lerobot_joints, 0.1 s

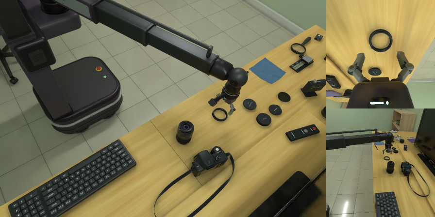R joints 70 252 273 0 -90 111, 389 -946 59, 0 0 -100, 2 100 0, 70. Torso joints 488. Camera -204 -1237 889, 37 43 -82, 81 -59 5
{"j1.pos": 70.3, "j2.pos": 251.9, "j3.pos": 273.2, "j4.pos": -0.2, "j5.pos": -90.0, "j6.pos": 110.9, "grip.pos": 100, "t1.pos": 488.5}

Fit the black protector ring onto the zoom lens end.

{"j1.pos": 70.3, "j2.pos": 251.7, "j3.pos": 273.1, "j4.pos": -0.1, "j5.pos": -89.9, "j6.pos": 110.9, "grip.pos": 100, "t1.pos": 483.9}
